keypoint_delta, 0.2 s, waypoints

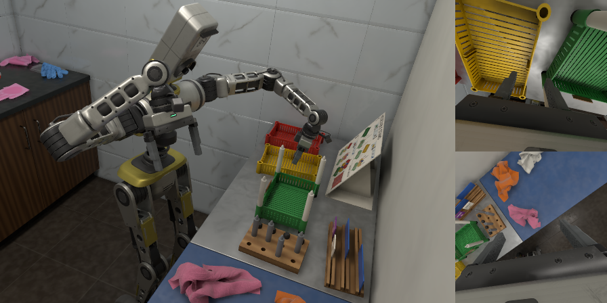R -78 494 761, 29 91 -30, -72 0 -69, 110. L 365 815 1323, -22 97 6, -30 -1 -95, 56. Base. Camera 936, 4 52 85, 100 -9 0

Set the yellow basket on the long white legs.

R500500499 L502516501494498503494497503 B500500500
